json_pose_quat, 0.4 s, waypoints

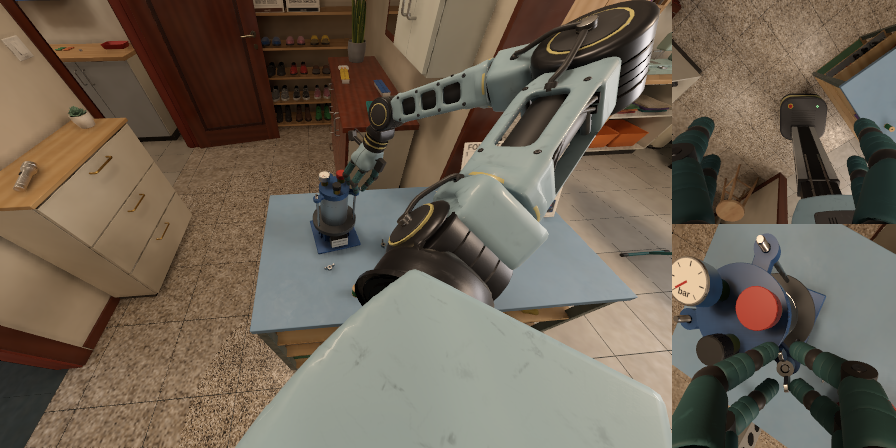R 333 -537 253, 24 10 -97, -33 -93 -18, 8, tips 19 -12 131, 19 12 131, -19 13 131, -19 -12 132. L 440 181 560, 0 0 -100, 0 -100 0, 112, tips 19 66 131, 19 -66 131, -19 -66 131, -19 66 131. Base. Head -57 50. Camera 95 -66 695, 35 -54 -77, -83 -55 0
{"right": {"position": [0.333, -0.537, 0.253], "rotation": [0.072, -0.976, 0.175, -0.109], "gripper": 0.008, "thumb": [0.019, -0.012, 0.131], "index": [0.019, 0.012, 0.131], "middle": [-0.019, 0.013, 0.131], "ring": [-0.019, -0.012, 0.132]}, "left": {"position": [0.440, 0.181, 0.560], "rotation": [0.001, -1.000, 0.000, 0.001], "gripper": 0.112, "thumb": [0.019, 0.066, 0.131], "index": [0.019, -0.066, 0.131], "middle": [-0.019, -0.066, 0.131], "ring": [-0.019, 0.066, 0.131]}, "base": [0.000, 0.000, 0.000], "head": [-0.988, 0.870]}

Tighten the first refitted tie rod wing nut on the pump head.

{"right": {"position": [0.333, -0.537, 0.267], "rotation": [0.104, -0.852, 0.508, -0.076], "gripper": 0.006, "thumb": [0.019, -0.011, 0.130], "index": [0.019, 0.011, 0.131], "middle": [-0.019, 0.012, 0.131], "ring": [-0.019, -0.013, 0.131]}, "left": {"rotation": [0.000, -1.000, 0.000, 0.000]}}
